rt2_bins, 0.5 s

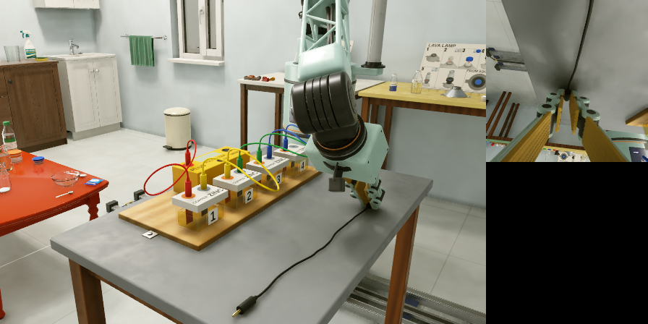R 749 490 28, -70 4 -71, -5 -100 0, 11. Camera 1572 746 388, -77 -55 -32, -59 81 0

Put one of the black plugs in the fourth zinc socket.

0 118 112 158 135 79 153 255
